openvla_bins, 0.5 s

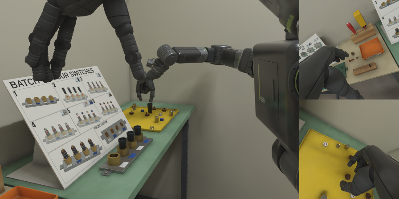R -18 -4 1096, 1 98 22, -82 -11 56, 24, tips 15 19 124, 15 74 125, 6 43 74, -10 40 66, -21 39 60. L -72 -37 315, 2 97 22, 99 1 -13, 96, tips 15 12 123, 21 -106 124, 4 -106 125, -13 -107 122, -28 -104 102. Base. Camera 343, -2 -98 -22

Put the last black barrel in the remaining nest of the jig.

142 125 199 128 128 128 66 128 128 128 128 128 128 128 128 128 128 128 128 128 128 128 128 128 128 128 128 128 255 128 128 128 128 128 128 128 128 128 128 128 128 128 128 128 128 128 128
